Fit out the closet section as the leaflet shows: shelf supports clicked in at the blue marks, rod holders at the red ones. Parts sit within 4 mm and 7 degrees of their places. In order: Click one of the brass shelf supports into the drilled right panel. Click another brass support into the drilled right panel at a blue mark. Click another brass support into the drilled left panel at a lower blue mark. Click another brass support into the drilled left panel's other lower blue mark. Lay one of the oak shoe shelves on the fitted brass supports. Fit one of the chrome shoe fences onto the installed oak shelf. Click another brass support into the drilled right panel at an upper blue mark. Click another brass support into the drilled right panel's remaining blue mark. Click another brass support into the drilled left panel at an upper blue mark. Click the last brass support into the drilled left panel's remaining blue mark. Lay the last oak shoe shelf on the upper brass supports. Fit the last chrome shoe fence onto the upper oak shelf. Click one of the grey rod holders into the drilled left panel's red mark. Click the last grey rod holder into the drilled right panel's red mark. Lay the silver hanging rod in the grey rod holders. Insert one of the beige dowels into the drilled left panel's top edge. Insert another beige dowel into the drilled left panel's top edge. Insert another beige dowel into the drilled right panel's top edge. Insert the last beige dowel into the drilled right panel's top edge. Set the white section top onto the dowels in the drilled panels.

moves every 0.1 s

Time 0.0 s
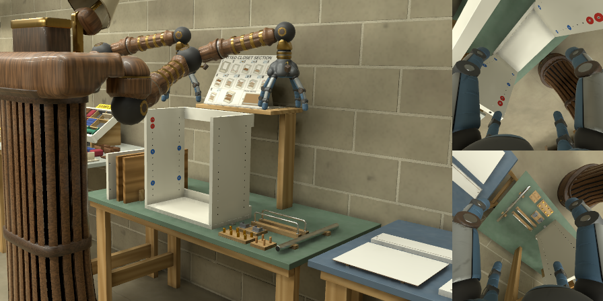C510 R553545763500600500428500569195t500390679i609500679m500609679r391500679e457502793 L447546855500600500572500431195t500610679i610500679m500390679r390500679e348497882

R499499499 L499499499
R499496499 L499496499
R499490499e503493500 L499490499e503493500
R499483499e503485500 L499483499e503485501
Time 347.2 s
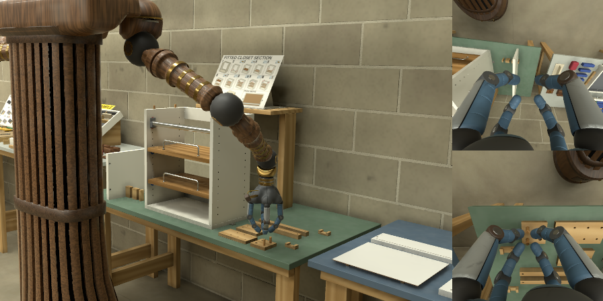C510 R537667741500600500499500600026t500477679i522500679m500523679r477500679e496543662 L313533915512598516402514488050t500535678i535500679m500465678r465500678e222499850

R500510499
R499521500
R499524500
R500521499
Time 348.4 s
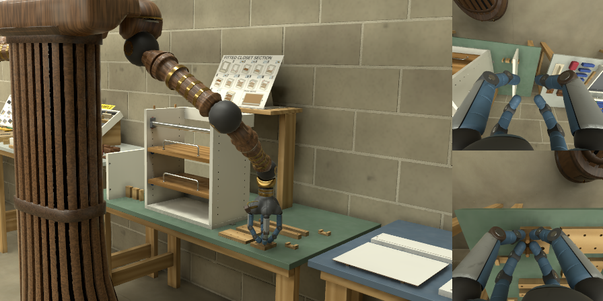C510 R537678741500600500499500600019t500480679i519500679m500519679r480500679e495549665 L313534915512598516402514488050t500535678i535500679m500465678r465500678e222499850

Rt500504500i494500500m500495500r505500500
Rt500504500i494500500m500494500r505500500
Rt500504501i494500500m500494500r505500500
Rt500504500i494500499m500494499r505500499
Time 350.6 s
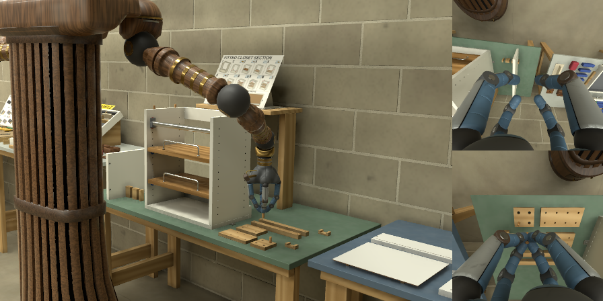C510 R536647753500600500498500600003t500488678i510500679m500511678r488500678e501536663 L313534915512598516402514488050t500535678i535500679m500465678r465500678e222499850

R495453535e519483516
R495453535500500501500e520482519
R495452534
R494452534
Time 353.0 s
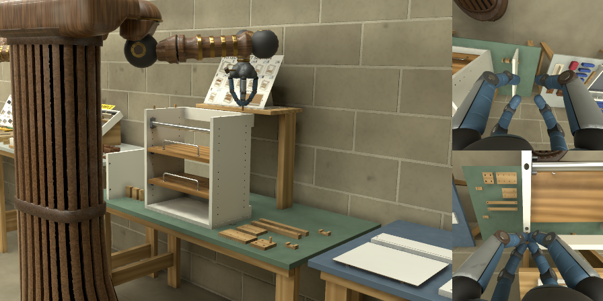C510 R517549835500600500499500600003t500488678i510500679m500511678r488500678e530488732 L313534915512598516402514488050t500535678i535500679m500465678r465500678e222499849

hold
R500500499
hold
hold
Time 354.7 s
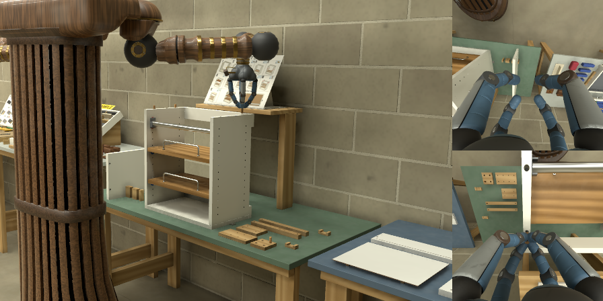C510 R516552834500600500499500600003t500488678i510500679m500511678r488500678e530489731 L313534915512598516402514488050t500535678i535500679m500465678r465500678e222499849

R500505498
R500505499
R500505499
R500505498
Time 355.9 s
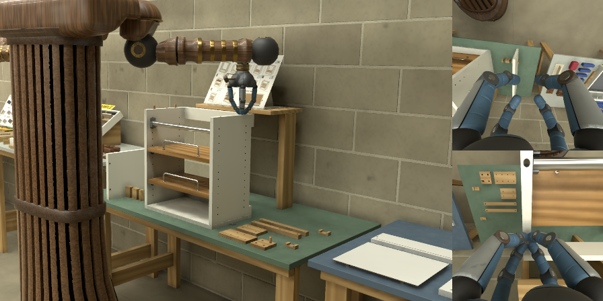C510 R516559834500600500499500600003t500488678i510500679m500511678r488500678e530494731 L312534915512598516402514488050t500535678i535500679m500465678r465500678e222499849

hold
R500500499t500515491i476501484m500477485r523500485
R500499499t500504498i494500497m500494497r506500497
Rt500499500i501500500m500501500r499500500
R500498498t500499500i501500500m500501500r499500500
R500494498t500499499i502500499m500501499r499500499e500495501
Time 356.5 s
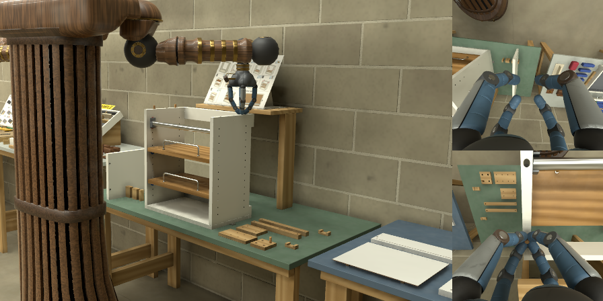C510 R516558834500600500499500600008t500486679i513500680m500513679r485500679e530494731 L313534915512598516402514488050t500535678i535500679m500465678r465500678e222499849

R500488498t500498499i502500499m500502499r498500499e499491502
R502479496t500493499i509500499m500508499r493500499e500488500
R506474491t500491500i511500500m500511500r491500500e500489493
R517483476501500500500t500494501i508500501m500508501r494500501e500492476
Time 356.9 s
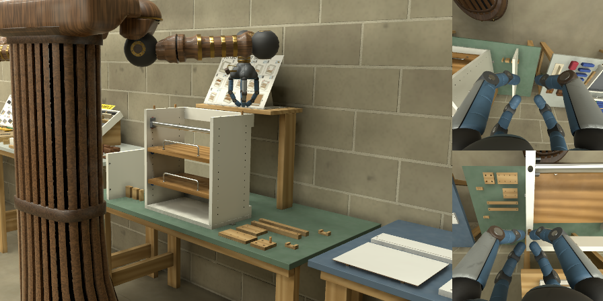C510 R518549832500600501498499600023t500478678i521500678m500521678r479500678e530488729 L312534915512598516402514488050t500535678i535500679m500465678r465500678e222499849

R525502460501500500500t500498501i504500501e500507459
R525522457e498517457
R518541460500500501500e498525463
R512550466e496529468
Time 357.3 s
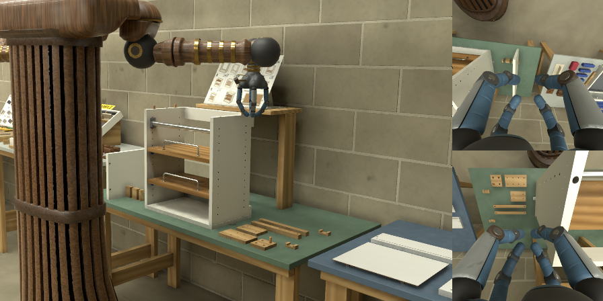C510 R528561814500600502498498600026t500477679i523500679m500523679r477500679e529495710 L313533914512598516402514488050t500535678i535500679m500465678r465500678e222500849

R509549469e494527471
R508551468e493527473
R508550467500500500500e491527472
R508551466e490527474
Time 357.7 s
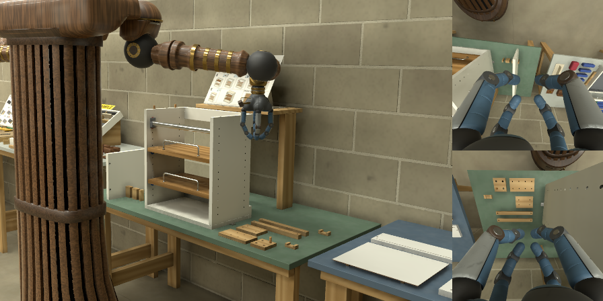C510 R531585800499600501498499600026t500477679i523500679m500523679r477500679e526508697 L313534915512598516402514488050t500535678i535500679m500465678r465500678e222500849

R509548466500500500500
R510550466
R510550466
R509549466499500500500e486522478
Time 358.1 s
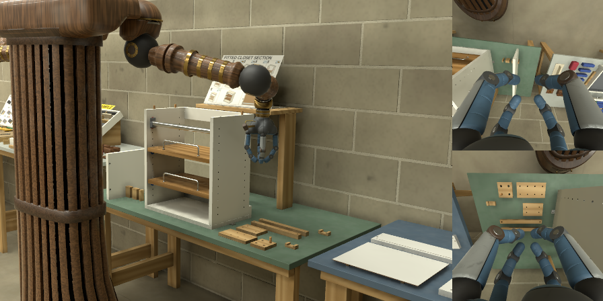C510 R536608785498600501498499600026t500477679i523500679m500523679r477500679e519520684 L313533915512598516402514488050t500535678i535500679m500465678r465500678e222499850

R509549467e487518481
R509549467e485520480
R508549466e484521481
R508548465e484520483
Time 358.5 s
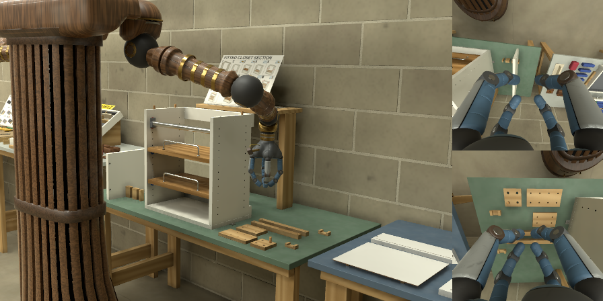C510 R540630770498600500498500600026t500477679i523500679m500523679r477500679e513529675 L313533915512598516402514488050t500535678i535500679m500465678r465500678e222499850

R508548465500500499500e484520485
R508549465e484520487
R507549466500500498500e485519489
R506546468
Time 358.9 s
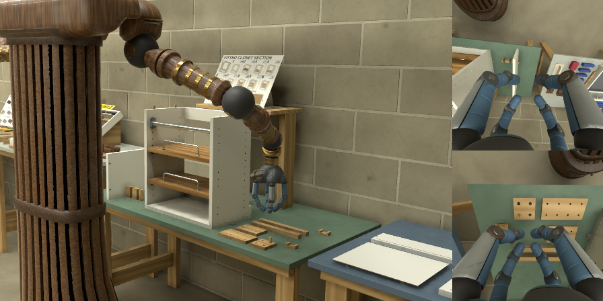C510 R543653755499600500498500600026t500477679i523500679m500523679r477500679e505537669 L313534915512598516402514488050t500535678i535500679m500465678r465500678e222499850

R506542471
R504534480
R501524489
R500512495499501499500
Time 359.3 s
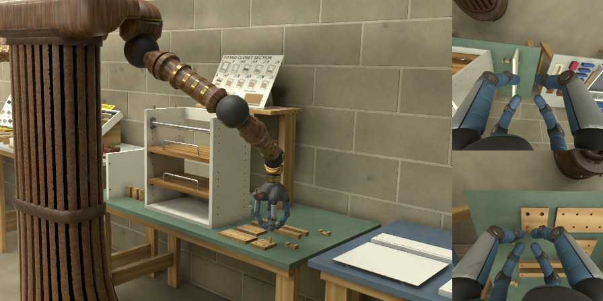C510 R545667747499600500498500600026t500477679i523500679m500523679r477500679e501545668 L313533915512598516402514488050t500535678i535500679m500465678r465500678e222499850

R500504499
hold
hold
hold
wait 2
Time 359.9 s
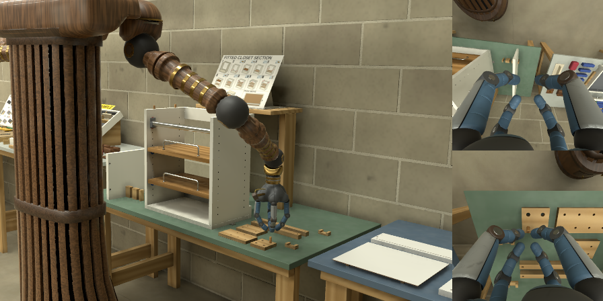C510 R545667748500600500499500600026t500477679i523500679m500523679r477500679e501545669 L313533915512598516402514488050t500535678i535500679m500465678r465500678e222499850

R499499500
hold
hold
hold
R498510500
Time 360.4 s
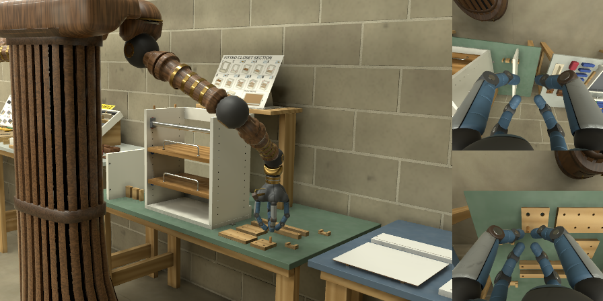C510 R545667748500600500499500600026t500477679i523500679m500523679r477500679e501545669 L313534915512598516402514488050t500535678i535500679m500465678r465500678e222499850

R498521500501500500500
R499525500
R500521499e499510509
R499512499
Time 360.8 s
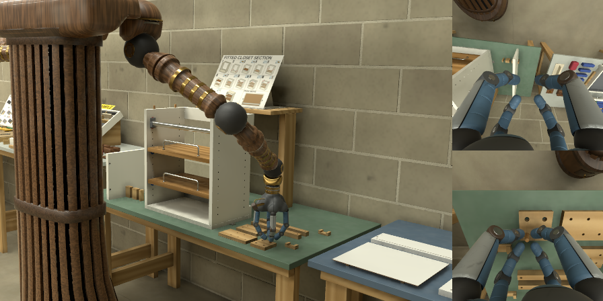C510 R544678748500600500499500600026t500477679i523500679m500523679r477500679e499551672 L313533915512598516402514488050t500535678i535500679m500465678r465500678e222499850

R499503499
hold
hold
Rt500505500i494500500m500495500r505500500
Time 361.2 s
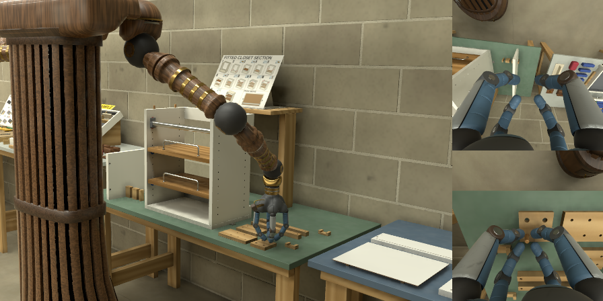C510 R544678748500600500499500600026t500477679i523500679m500523679r477500679e499551672 L313533915512598516402514488050t500535678i535500679m500465678r465500678e222499850

hold
Rt500505500i494500500m500494500r505500500
Rt500505500i494500499m500494499r505500499
Rt500505500i494500500m500494500r505500500
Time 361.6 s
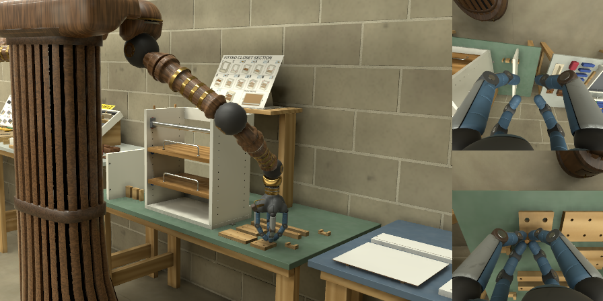C510 R544678748500600500499500600012t500485679i515500679m500516679r484500679e499551672 L313534915512598516402514488050t500535678i535500679m500465678r465500678e222499850

Rt500505500i494500500m500494500r505500500
Rt500505500i494500500m500495500r505500500
Rt500500499i498500499m500499499r503500500
Rt500509494i486500491m500486491r513500492
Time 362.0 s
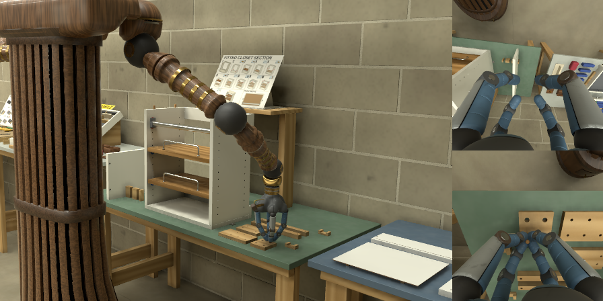C510 R544678748500600500499500600007t500487679i512500680m500514680r486500680e499551672 L313534915512598516402514488050t500535678i535500679m500465678r465500678e222499850

Rt500517488i473500481m500473481r525500482
Rt500523484i465500473m500466474r533500474
Rt500522485i466501475m500467476r532500476
hold
hold
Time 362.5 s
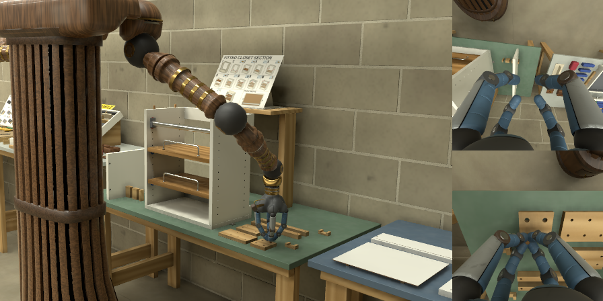C510 R544678748500600500499500600003t500489677i511500679m500511678r488500678e499551672 L313533915512598516402514488050t500535678i535500679m500465678r465500678e222499850

R500490499
R500481499
R500477499
R499475500
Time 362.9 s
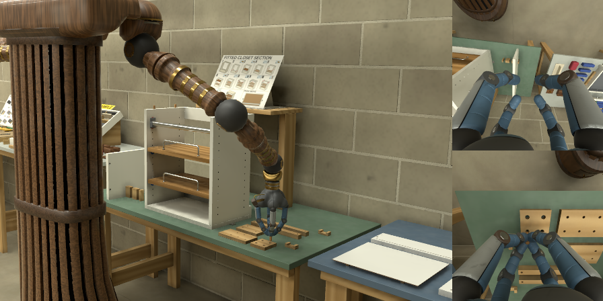C510 R544671748500600500499500600003t500489677i511500679m500511678r488500678e500548670 L313533915512598516402514488050t500535678i535500679m500465678r465500678e222499850

R495467506
R491459511e508479494
R486453517
R483449521500499501500
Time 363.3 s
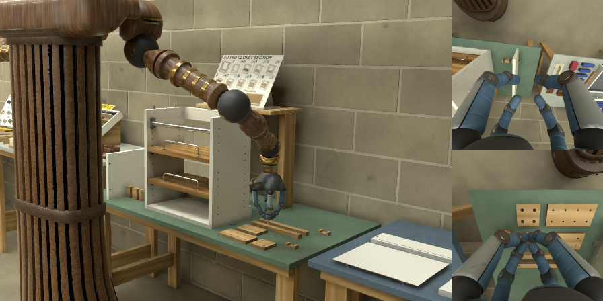C510 R541654753501600500499500600003t500489677i511500679m500511678r488500678e502539666 L313533915512598516402514488050t500535678i535500679m500465678r465500678e222499850

R481448523
R481448524499500502500e514478506
R481448524e515477508
R481448523e514478509
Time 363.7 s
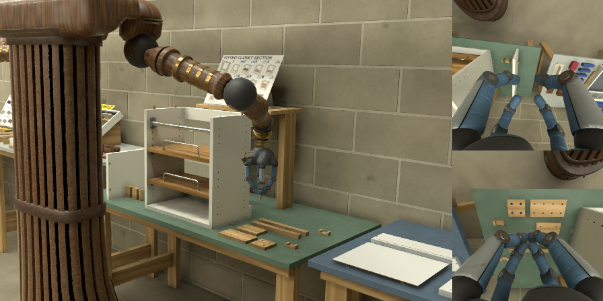C510 R533630763500600500498500600003t500489677i511500679m500511678r488500678e507529667 L313533915512598516402514488050t500535678i535500679m500465678r465500678e222499850

R480449523e514479510
R480448522e514479512
R480448522e514480515
R479448522e515477517
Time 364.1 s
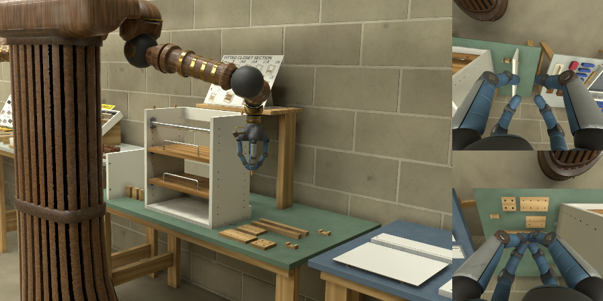C510 R524607773500600500498500600003t500489677i511500679m500511678r488500678e513520671 L313533915512598516402514488050t500535678i535500679m500465678r465500678e222499850

R479448523
R480448522500500500500
R480448522
R480447522e515472527
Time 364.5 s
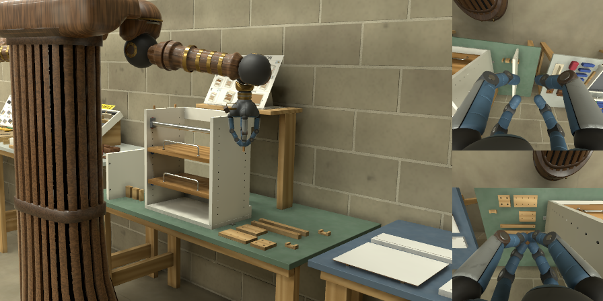C510 R516587782501600500498500600003t500489677i511500679m500511678r488500678e519510680 L313534915512598516402514488050t500535678i535500679m500465678r465500678e222499850

R480447522
R480448522
R477452526500500500500
R472458530e513474543 Le500500501
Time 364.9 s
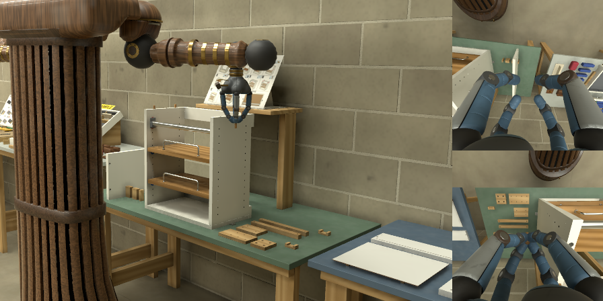C510 R506561794501600500499500600003t500489677i511500679m500511678r488500678e525497692 L313533915512598516402514488050t500535678i535500679m500465678r465500678e222499850

R469465532e511476547
R470472531e509483544
R477484524e506490533
R486494514
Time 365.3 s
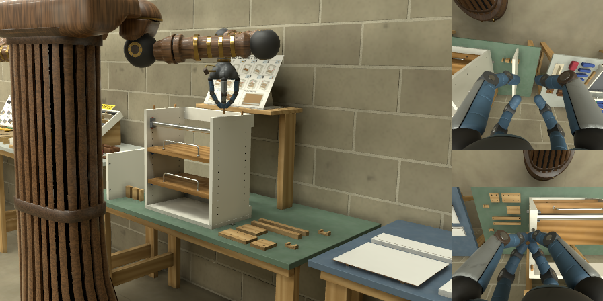C510 R494550808501600499499501600003t500489677i511500679m500511678r488500678e529488710 L312534915512598516402514488050t500535678i535500679m500465678r465500678e222499850

R494498505
R499499500501500501500
R500500498
hold
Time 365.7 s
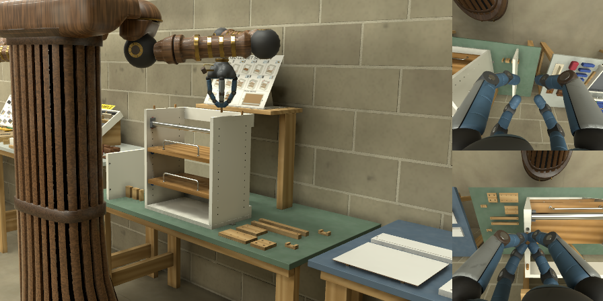C510 R493549810501600500499500600003t500489677i511500679m500511678r488500678e529488713 L313533915512598516402514488050t500535678i535500679m500465678r465500678e222499850

hold
hold
R499501499
R499503498
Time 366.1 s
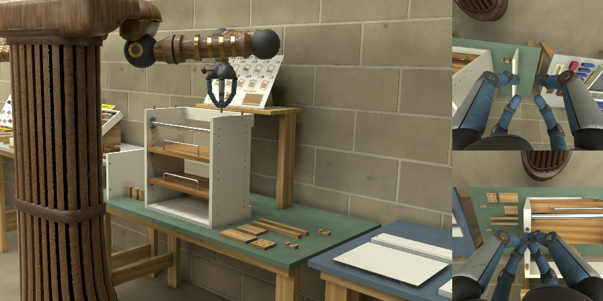C510 R493549810500600500499500600003t500489677i511500679m500511678r488500678e529489713 L313534915512598516402514488050t500535678i535500679m500465678r465500678e222499850

R498504497500500501500t500521486i466500474m500468477r532499476
R498504497
R499505497
R500505498
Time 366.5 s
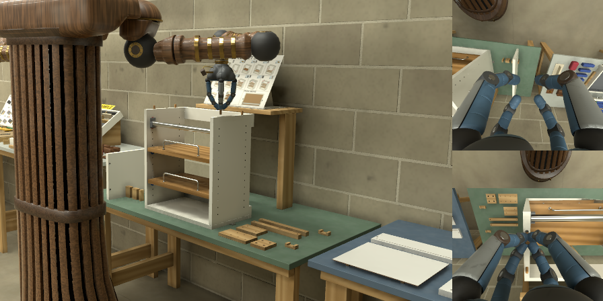C510 R492552809500600500499500600003t500489678i511499679m500511678r488500678e529490712 L313534915512598516402514488050t500535678i535500679m500465678r465500678e222499850

R500505498
R500505498
R500505498
R500505499
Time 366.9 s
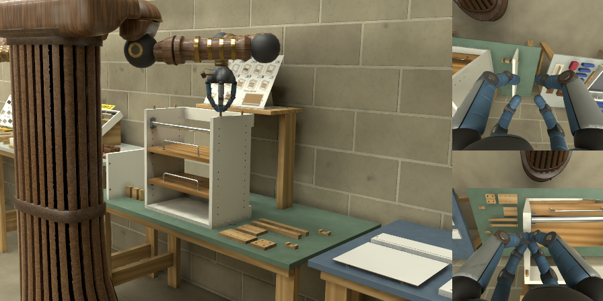C510 R492554809500600500499500600003t500489678i511499679m500511678r488500678e530492712 L313534915512598516402514488050t500535678i535500679m500465678r465500678e222499850

R499505499
R499505498
R500505498
R500505499
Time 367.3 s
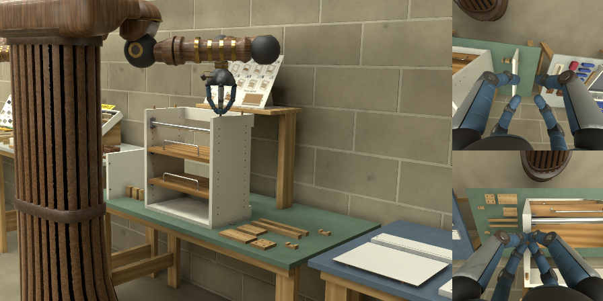C510 R492557809500600500499500600003t500489678i511499679m500511678r488500678e530493712 L313534915512598516402514488050t500535678i535500679m500465678r465500678e222499850

R500505499
R500505498
R499504498
hold
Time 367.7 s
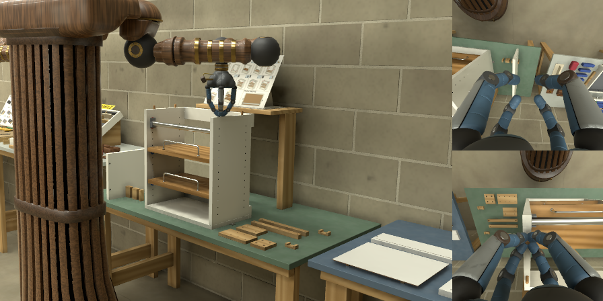C510 R492559809500600500499500600003t500489678i511499678m500511678r488500678e530495712 L313534915512598516402514488050t500535678i535500679m500465678r465500678e222499850

hold
R500500499t500513492i478500486m500480488r521499487 L509507505500505501500t500502500i502500500m500498500r497500500
R500499499t500502499i496500498m500496498r504500498 L519516512499511502500
Rt500499500i501500500m500501500r499500500 L530525518499516503500e520507535
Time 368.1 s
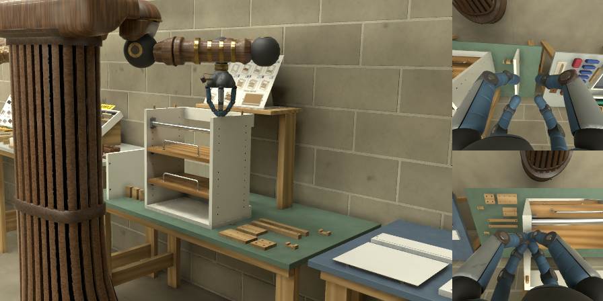C510 R492559809500600500499500600004t500488678i511499679m500512679r487500678e530495712 L317537917512598514401513496053t500536678i536500679m500464678r464500678e225501855

R500499499t500499500r499500500 L536531523499520504500e526508541
R500495499t500499499i501500499m500501499r499500499 L540534525499523504500e530511543
R500489498t500498499i502500499m500502499r498500499 L541536525500524503500e534512542
R500480496501499500500t500492499i509500499m500508499r493500499e499488499 L541537524500524503500
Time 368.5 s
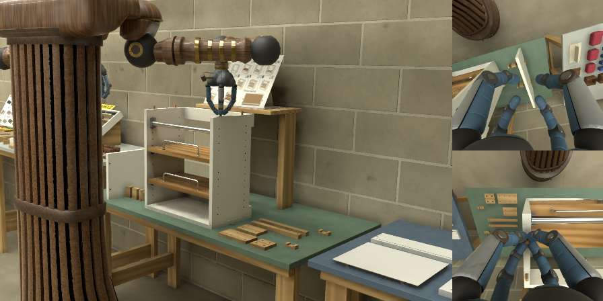C510 R492556809500600500499500600009t500485678i514499679m500514678r485500678e530493712 L334553929510599508405507529054t500537678i537500679m500463678r463500678e238505873

R502473494502496500500t500485500i516501499m500514500r487500500e499486492 L541536525500524504500
R509475487505489499500t500483501i518501501m500518501r483500501e496492478 L540537525500525504500
R516480479508482498500t500483501i519500501m500519501r481500501 L541538524501525503500
R519483475509479498500t500483501i518500501m500518501r481500501 L541538523501525503500
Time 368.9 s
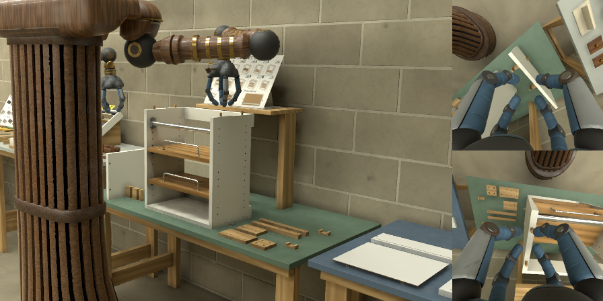C510 R496546805501600507482493598046t500466678i532500678m500532678r468500678e527490701 L352571941506600502422504563054t500537678i537500679m500463678r463500678e256511889

R519486475509479498500t500483501i518500501m500518501r481500501 L540538523501526503500
R519487476509479497500t500483500i518500500m500518500r482500500 L539541523501526502500e546512525
R518486477509479497500t500483500i518500500m500519500r482500500 L538543523501526502500e546511522
R517485477509479497500t500483500i518500500m500519500r482500500 L536543522502527502500e545514518
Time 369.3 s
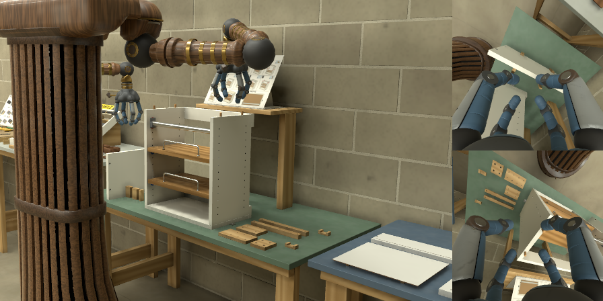C510 R503540796501598520454483587084t500447679i551500679m500551679r448500679e520498680 L367587950503600500449502586054t500537678i537500679m500463678r463500678e277516900

R517485477509479497500t500486500i516500500m500516500r485500500 L534544520502527501500e545516515
R517484476508479498500r490500500 L532543519501526501500e544514512
R517483476508479498500 L528540518502524500500
R516484477509480497500 L518533511502516500500
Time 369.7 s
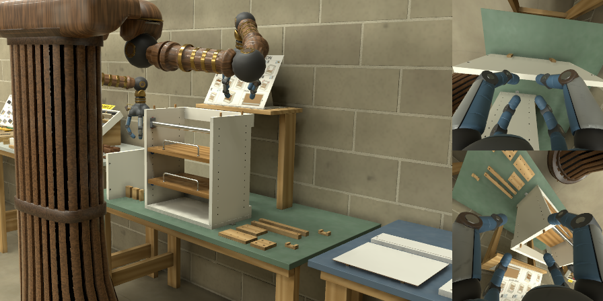C510 R512532785495594534425474561119t500431679i569500679m500569679r431500679e512508666 L384609960500600499492501600054t500537678i537500679m500463678r463500678e296522906

R514485479509481497500 L508524504502507500500
R510487483507484498500e491512491 L502512501
R507490488504489498500 L499504501
R504494494502495499500
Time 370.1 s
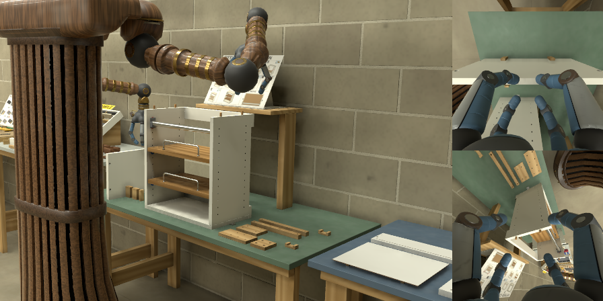C510 R517526778489590542412471537120t500430679i570500679m500570679r431500679e506515659 L386615961500600500499500600054t500537678i537500679m500463678r463500678e300526905

R500498498500498500500 L499500500
R499500500
hold
hold
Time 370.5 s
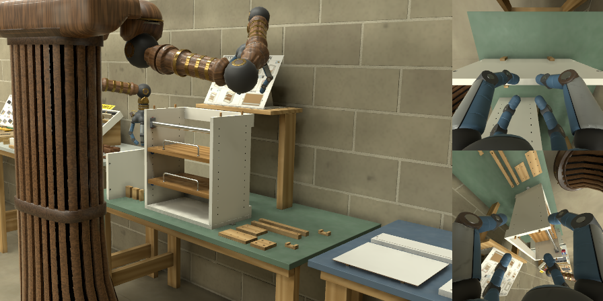C510 R518526777488590542411471536120t500430679i570500679m500570679r431500679e506515660 L386616961500600500498500600054t500537678i537500679m500463678r463500678e300526905

hold
hold
hold
L498500500
R498499500 L497500502
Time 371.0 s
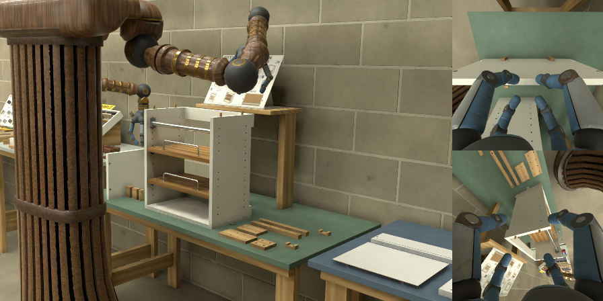C510 R518526777488590542411471536120t500430679i570500679m500570679r431500679e506515660 L386616961500600500498500600054t500537678i537500679m500463678r463500678e299526905

hold
R498499499
hold
hold
L499510498500501500500
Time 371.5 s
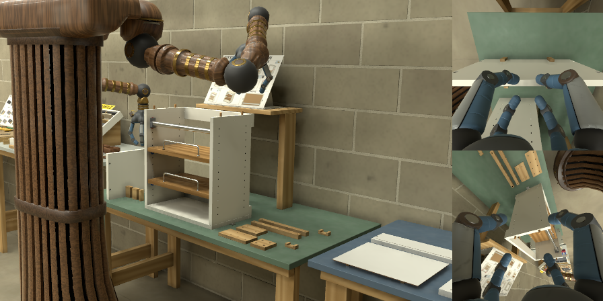C510 R517526777488590542411471536120t500430679i570500679m500570679r431500679e506515660 L386616962500600500498500600054t500537678i537500679m500463678r463500678e299526905

L499520498
L499525498e508512498
L499527498e509512498
L499528499e509514497
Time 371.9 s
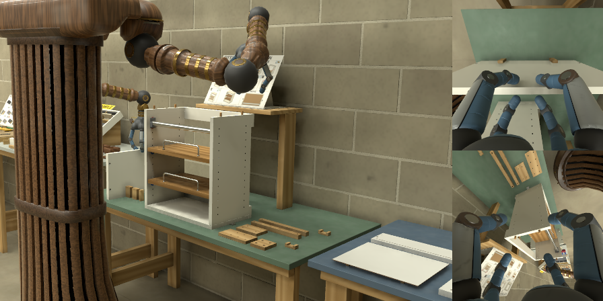C510 R518526777488590542411471536120t500430679i570500679m500570679r431500679e506515660 L386627961500600500499500600054t500537678i537500679m500463678r463500678e302531904

L499527499500500499500e510515497
L498527499e510515497
L498527499e511515497
L499528499e511515496
